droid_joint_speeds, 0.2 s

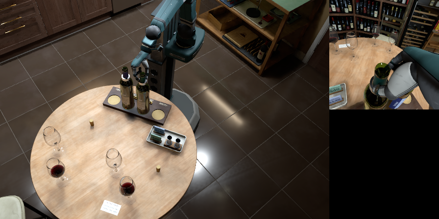R joints 94 4 104 26 44, 52 -568 298, 40 -31 -86, -62 -79 0, 14, tips 15 26 124, 16 67 125, 6 44 67. Torso joints 677. Base. Camera 569 -1448 1451, -23 53 -81, 89 45 4

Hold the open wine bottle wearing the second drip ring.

[0.00, 0.02, 0.05, -0.07, 0.00, 1.00, 0.000, 0.000, 0.000, 0.000, 0.000, 0.000, 0.000, 0.000, 0.000, 0.000, 0.000, 0.000, 0.00]
